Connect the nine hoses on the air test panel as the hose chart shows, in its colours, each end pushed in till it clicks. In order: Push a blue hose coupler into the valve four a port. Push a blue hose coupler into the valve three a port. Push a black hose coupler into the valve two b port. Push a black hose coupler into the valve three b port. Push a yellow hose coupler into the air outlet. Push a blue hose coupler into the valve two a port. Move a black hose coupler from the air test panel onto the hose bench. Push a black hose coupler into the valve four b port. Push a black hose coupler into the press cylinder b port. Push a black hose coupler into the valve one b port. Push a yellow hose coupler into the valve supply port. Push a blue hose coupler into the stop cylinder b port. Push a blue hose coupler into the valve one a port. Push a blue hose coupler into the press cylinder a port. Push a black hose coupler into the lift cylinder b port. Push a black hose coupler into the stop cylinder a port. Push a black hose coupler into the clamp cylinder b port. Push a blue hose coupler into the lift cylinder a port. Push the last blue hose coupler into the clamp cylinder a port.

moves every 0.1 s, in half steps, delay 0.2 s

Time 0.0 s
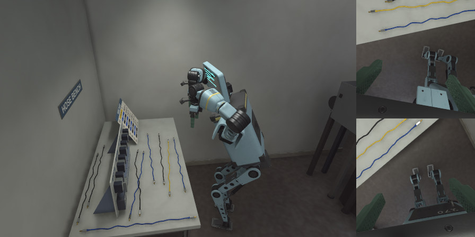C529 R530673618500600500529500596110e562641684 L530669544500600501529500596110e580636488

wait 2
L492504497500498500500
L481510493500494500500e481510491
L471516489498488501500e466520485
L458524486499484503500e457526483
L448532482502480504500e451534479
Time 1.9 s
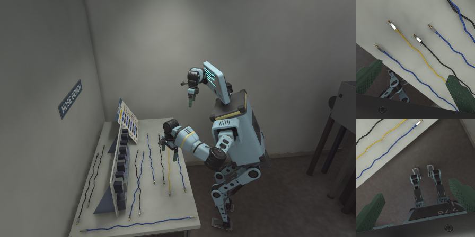C529 R530673618500600500529500596110e562641684 L488719512493600501429494570110e553688470

L512592415493440499500e540572486
L520582420491446500500e540554491
L526568428490452498500e541544492
L526554442490460498500e535536495
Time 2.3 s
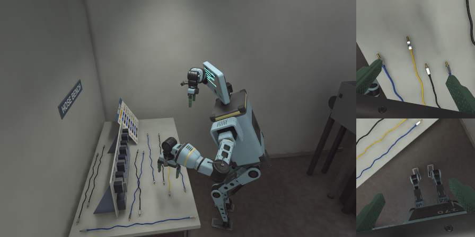C529 R530673618500600500529500596110e562641684 L490739493496600494405498531110e561704467

L523540454493470499500e530528497
L518528467495480498500e519516498
L509512485
L502504495498498501500
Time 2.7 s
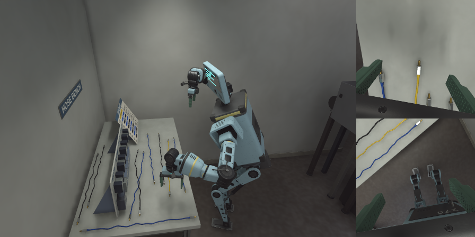C529 R530673618500600500529500596110e562641685 L495749482500599488400500507110e567710466

L500498500
hold
hold
hold
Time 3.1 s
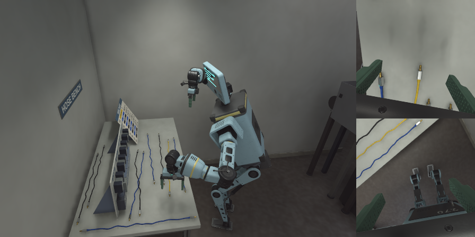C529 R530673618500600500529500596110e562641684 L495749482499599488400500507110e568710466

L498502501
hold
L496504502502500499500
L495506503e493506503
L493506503502502499500e491510504
L491508504502502499500e493510503
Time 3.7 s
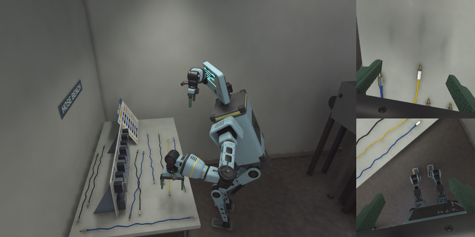C529 R530673618500600500529500596110e562641684 L494749482499599488400500507110e567711466

L489510505502502499500e486506504
L487510506502502499500e487510506
L486510509504502498500e485512507
L483510510504502498500e483506506
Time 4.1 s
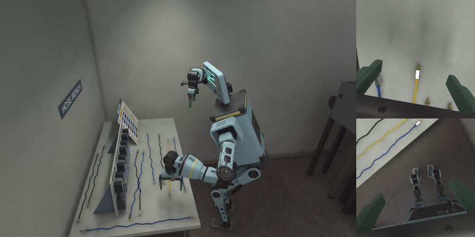C529 R530673618500600500529500596110e562641684 L492751483500599490400501508110e565712467

L482512508502504499500e483506506
L480510509503504501500e484510508
L480510509503504501500e482508508
L478510510502504499500e480508509
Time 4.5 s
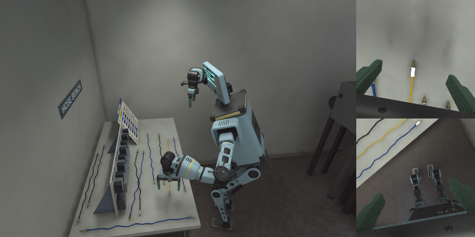C529 R530673618500600500529500596110e562641684 L488754485500600492401501511110e561714469

L476508511500506500500e474504510
L475506512500506500500e476502509
L476504509500504500500e474500510
L475502507500504500500e478502510
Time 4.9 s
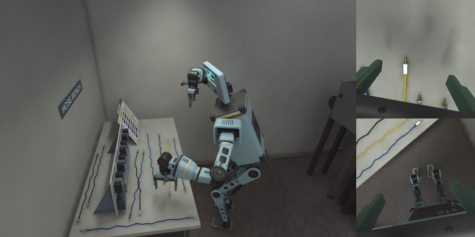C529 R529673618500600500529500596110e562641684 L484755487501600492401502514110e556715471

L475500507498506501500e478500510
L475498507498506501500e476494509
L476496505498504501500e479492507
L476496505496504502500e479492507
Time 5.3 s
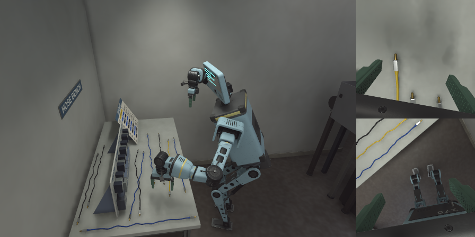C529 R530673618500600500529500596110e562641684 L478756489501600492402502518110e551714473

L478494504496504502500e482494508
L478492501496504502500e484492508
L479492498496504502500e483488506
L484492499496504500500e485488505
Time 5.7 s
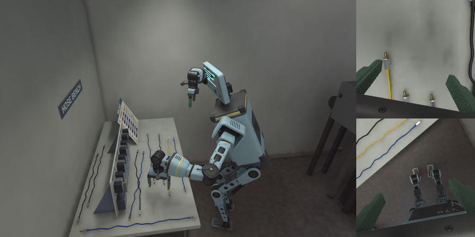C529 R530673618500600500529500596110e562641684 L473754490499599489402502521110e546713475

L486490498e486486504
L486490498496502502500e489490505
L488492497496502502500e491492504
L489494496e493494503
